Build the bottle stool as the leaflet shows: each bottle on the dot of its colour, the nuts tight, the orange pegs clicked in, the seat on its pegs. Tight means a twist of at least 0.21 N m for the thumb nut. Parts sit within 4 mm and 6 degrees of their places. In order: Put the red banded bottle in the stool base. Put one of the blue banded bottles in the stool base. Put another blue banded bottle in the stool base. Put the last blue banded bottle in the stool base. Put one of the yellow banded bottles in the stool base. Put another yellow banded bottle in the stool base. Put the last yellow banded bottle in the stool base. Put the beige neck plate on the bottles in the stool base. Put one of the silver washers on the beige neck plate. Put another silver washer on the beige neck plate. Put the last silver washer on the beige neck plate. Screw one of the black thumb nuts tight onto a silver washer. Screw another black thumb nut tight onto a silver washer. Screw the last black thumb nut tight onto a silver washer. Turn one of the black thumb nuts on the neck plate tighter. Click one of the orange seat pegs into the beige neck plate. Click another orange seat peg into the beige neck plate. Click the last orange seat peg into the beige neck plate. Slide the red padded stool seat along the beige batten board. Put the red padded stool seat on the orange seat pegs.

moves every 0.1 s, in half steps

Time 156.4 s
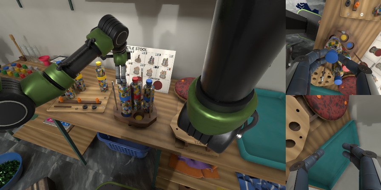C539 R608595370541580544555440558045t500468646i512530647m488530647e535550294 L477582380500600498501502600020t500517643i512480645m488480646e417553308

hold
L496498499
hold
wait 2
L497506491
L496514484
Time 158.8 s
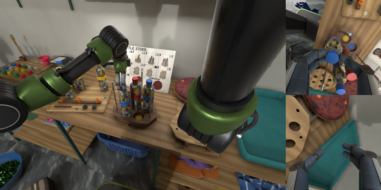C539 R608595370541580544555440558045t500468646i512530647m488530647e535550294 L477589379500600498501502600029t500522643i512475646m488476646e414553306

L498494499t500504501i500497500m500496500
L496476499t500507501i500495500m500494500
L494456500t500508502
L483446507500496500500t500506501
L468448515500492500500t500504501i500498500m500498500
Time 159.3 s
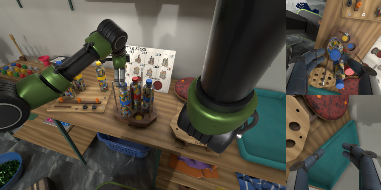C539 R608595370541580544555440558045t500468646i512530647m488530647e535550294 L476583379500600498500502600042t500530645i512470646m488470646e415553306

L445462529500484500500i500499501
L424480542500476500500
L404492554500470500500
L391498561502466501500
L384498563502464501500
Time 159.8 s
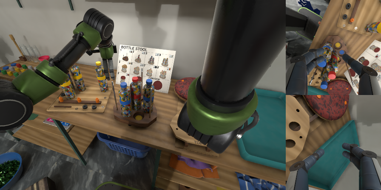C539 R608595370541580544555440558045t500468646i512530647m488530647e535550294 L460579389501600498482502598045t500532645i512469647m488469646e414553307

L384500565501464503500
L383500566501464503500
L383500566501466503500
L382500564501466503500
L382500564501468503500
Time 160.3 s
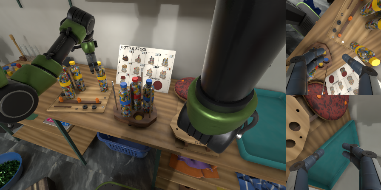C539 R608595370541580544555440558045t500468646i512530647m488530647e535550294 L435579404501600499457502590045t500532645i512469647m488469646e414553312

L382500564501468503500
L383498566502468501500
L383500566502470501500
L383500566501472503500
L383500566501474503500
